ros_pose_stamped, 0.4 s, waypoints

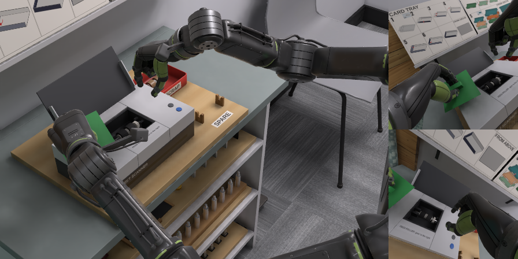R 627 -111 184, 17 10 -98, 94 -33 13, 15, tips 15 26 124, 15 68 126, 7 43 74, -10 40 66, -21 39 59. L 689 75 171, 28 -52 -81, -71 46 -54, 9, tips 15 -36 124, 23 -60 125, 6 -59 126, -10 -44 56, -22 -42 51. Base. Camera 172 812 952, 26 -70 -66, -94 -35 0
right_pose: {position: {x: 0.6270, y: -0.1109, z: 0.1841}, orientation: {x: 0.809, y: 0.580, z: 0.100, w: 0.011}}
right_gripper: {position: 0.0150}
right_thumb: {thumb_x: 0.0149, thumb_y: 0.0257, thumb_z: 0.1244}
right_index: {index_x: 0.0148, index_y: 0.0685, index_z: 0.1257}
right_middle: {middle_x: 0.0067, middle_y: 0.0431, middle_z: 0.0737}
right_ring: {ring_x: -0.0099, ring_y: 0.0400, ring_z: 0.0661}
right_little: {little_x: -0.0215, little_y: 0.0391, little_z: 0.0593}
left_pose: {position: {x: 0.6887, y: 0.0748, z: 0.1708}, orientation: {x: -0.419, y: 0.853, z: -0.311, w: 0.010}}
left_gripper: {position: 0.0090}
left_thumb: {thumb_x: 0.0151, thumb_y: -0.0356, thumb_z: 0.1242}
left_index: {index_x: 0.0234, index_y: -0.0599, index_z: 0.1249}
left_middle: {middle_x: 0.0064, middle_y: -0.0594, middle_z: 0.1257}
left_ring: {ring_x: -0.0099, ring_y: -0.0438, ring_z: 0.0560}
left_little: {little_x: -0.0217, little_y: -0.0421, little_z: 0.0509}
base: {forward: 0.0000, left: 0.0000, turn_left: 0.000}

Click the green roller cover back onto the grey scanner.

right_pose: {position: {x: 0.5661, y: -0.2179, z: 0.2160}, orientation: {x: 0.803, y: 0.532, z: 0.260, w: 0.070}}
right_gripper: {position: 0.0148}
right_thumb: {thumb_x: 0.0148, thumb_y: 0.0252, thumb_z: 0.1239}
right_index: {index_x: 0.0144, index_y: 0.0686, index_z: 0.1251}
right_middle: {middle_x: 0.0067, middle_y: 0.0431, middle_z: 0.0738}
right_ring: {ring_x: -0.0099, ring_y: 0.0401, ring_z: 0.0663}
right_little: {little_x: -0.0210, little_y: 0.0394, little_z: 0.0591}
left_pose: {position: {x: 0.6755, y: 0.0121, z: 0.1632}, orientation: {x: -0.500, y: 0.841, z: -0.206, w: -0.018}}
left_gripper: {position: 0.0000}
left_thumb: {thumb_x: 0.0168, thumb_y: -0.0516, thumb_z: 0.1184}
left_index: {index_x: 0.0224, index_y: -0.0528, index_z: 0.1228}
left_middle: {middle_x: 0.0057, middle_y: -0.0516, middle_z: 0.1222}
left_ring: {ring_x: -0.0101, ring_y: -0.0437, ring_z: 0.0553}
left_little: {little_x: -0.0216, little_y: -0.0421, little_z: 0.0509}
base: {forward: -0.0002, left: 0.0001, turn_left: 0.000}
